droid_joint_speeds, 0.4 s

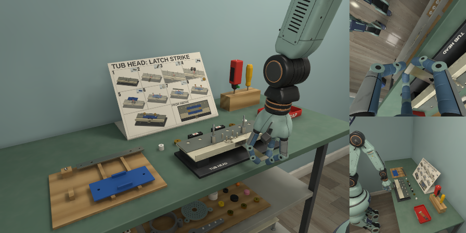R joints 2 13 144 4 12 -6, 307 -6 48, 10 1 -99, 99 0 10, 21, tips 0 -12 142, 21 6 145, -20 6 145. Torso joints 305. Base. Camera -74 471 422, 82 -43 -39, -48 -88 -4

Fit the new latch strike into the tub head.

[0.00, 0.09, -0.05, 0.23, -0.23, -0.24, 0.96, 0.000, 0.000, 0.000, 0.000, 0.000, 0.000, 0.000, 0.000, 0.000, 0.000, 0.000, 0.000, 0.000]
